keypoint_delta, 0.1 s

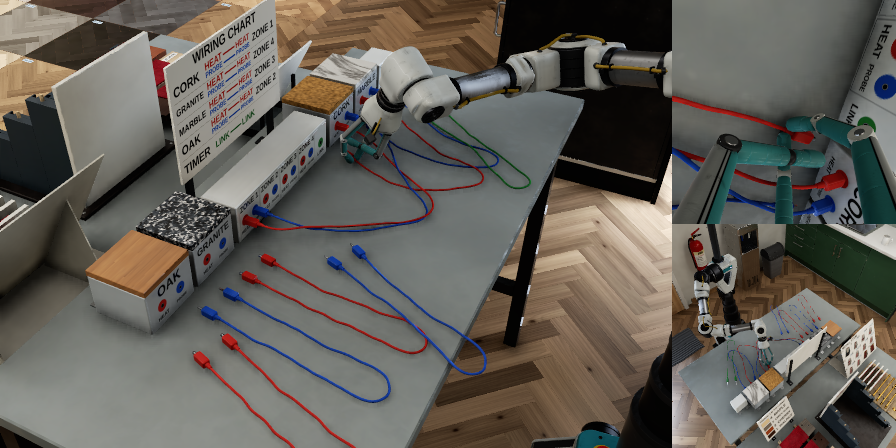R 45 925 1390, -30 89 34, -58 -46 68, 24, tips 0 37 173, 9 5 201, -8 4 200. Base. Camera 936, 0 62 78, 100 0 0

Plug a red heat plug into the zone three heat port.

R500501500491493511510508489t500500499i487493495m512493496
